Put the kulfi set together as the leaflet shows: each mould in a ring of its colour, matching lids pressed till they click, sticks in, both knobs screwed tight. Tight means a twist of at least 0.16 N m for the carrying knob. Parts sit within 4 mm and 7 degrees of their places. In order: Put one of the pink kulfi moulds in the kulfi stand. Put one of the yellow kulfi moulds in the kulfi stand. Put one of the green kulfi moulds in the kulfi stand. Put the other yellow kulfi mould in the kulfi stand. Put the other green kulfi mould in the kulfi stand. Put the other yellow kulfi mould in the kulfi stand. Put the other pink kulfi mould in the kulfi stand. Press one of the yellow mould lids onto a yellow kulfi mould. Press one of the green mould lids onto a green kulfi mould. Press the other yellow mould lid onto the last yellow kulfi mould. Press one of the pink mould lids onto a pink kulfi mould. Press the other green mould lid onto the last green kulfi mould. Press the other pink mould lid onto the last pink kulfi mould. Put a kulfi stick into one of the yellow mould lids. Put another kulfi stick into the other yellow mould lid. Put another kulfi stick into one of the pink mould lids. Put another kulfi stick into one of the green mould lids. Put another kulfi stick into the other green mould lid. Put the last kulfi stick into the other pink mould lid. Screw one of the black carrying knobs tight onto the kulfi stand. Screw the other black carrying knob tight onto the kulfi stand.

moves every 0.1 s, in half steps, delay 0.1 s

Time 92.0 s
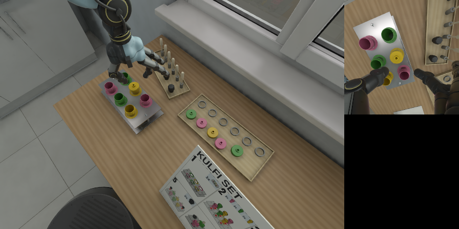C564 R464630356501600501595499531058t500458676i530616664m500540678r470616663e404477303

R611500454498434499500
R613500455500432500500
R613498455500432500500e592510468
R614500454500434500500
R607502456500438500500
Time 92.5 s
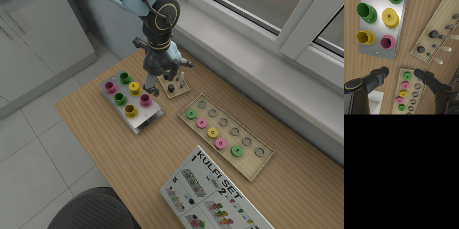C564 R495628345500600500557500582058t500458676i530625657m500540678r470624657e429478294

R598504459501442498500
R579522468501454498500
R552546478498468499500
R527574490498484499500
R511592495501494498500
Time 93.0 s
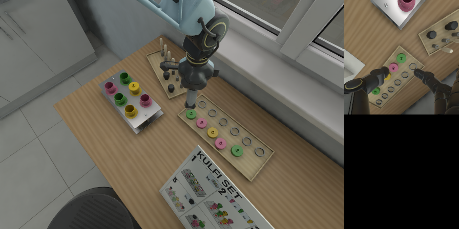C564 R518633335500600499514501599058t500458676i530625657m500540678r470624657e448484287

R503596500
R500590500
R499568502
R497542500
R500516500
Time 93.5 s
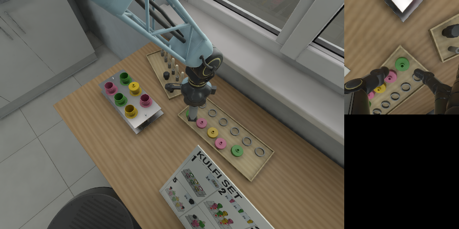C564 R520656335500600499511501599058t500458676i530625657m500540678r470624657e457499292

R498506499
hold
hold
R502516504t500502500m500498500
R504532505t500505500m500495500e505530513
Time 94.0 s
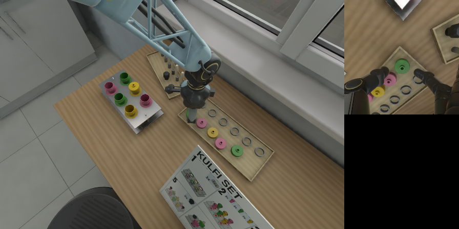C564 R519658335500600500511500599058t500458676i530625657m500540678r470624657e457500292

R503540502t500505500
R500534500500500500500t500505500m500495500
R500520500t500506500m500495500
Rt500506500m500495500
hold
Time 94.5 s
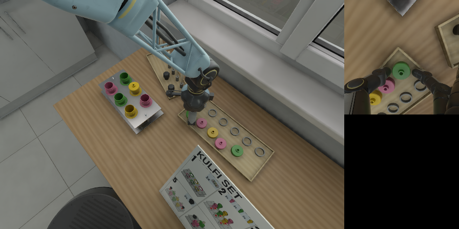C564 R520665335500600500511500599049t500463676i530625657m500535678r470624657e459506294

Rm500495500
Rt500507499m500495500
R500506500m500495500
R500494500t500507499m500495500
R496476499m500494500
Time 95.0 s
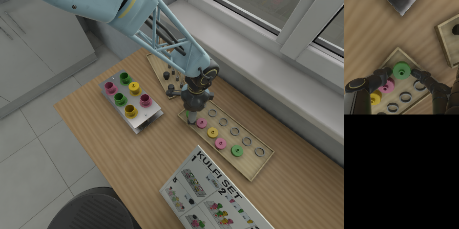C564 R520665336500600500511500599044t500465676i530625657m500533678r470624657e459506295

R486442502500492500500t500502499m500496499
R469416505500482500500t500506498i500496503m500489496r500495504
R445404508500468500500t500510497i500493506m500482494r500493506
R421402510499454502500t500512497i500493506m500482494r500493506
R402408513499442502500t500513497i500492506m500482495r500492506
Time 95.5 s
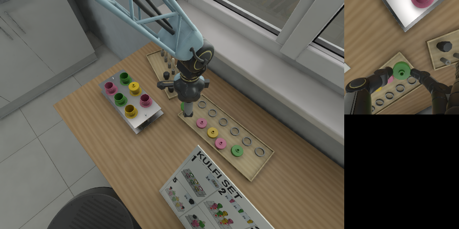C564 R512647337501600500494500600039t500468676i530620661m500530678r470620661e453493290

R388420516499434502500i500492506r500492506
R382448517497430500500t500512497i500492506r500492506e442436481
R382472517497430500500i500492505r500492505e450454491
R381492518499430502500i500492505r500492505e459468495
R384498518499430502500i500492505r500492505
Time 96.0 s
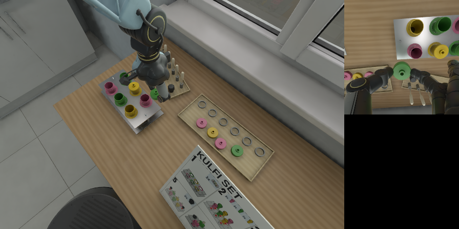C564 R482632341501600500437500578038t500469676i530608669m500530678r470608669e438473284

R385500516499430502500i500492504r500492505
R385500516499432502500r500493504
R395500516500438500500
R409502514500446500500i500495502
R434512509499460502500
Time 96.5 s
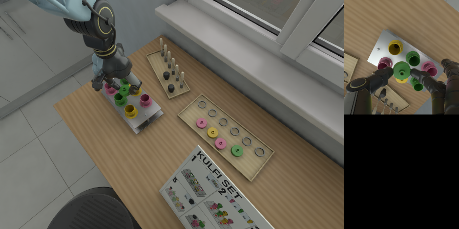C564 R453632345501600500404501528038t500469676i530599674m500530678r470599675e429468284

R457522506500476503500
R479530502500488503500
R493528500
R500518500500500500500
hold
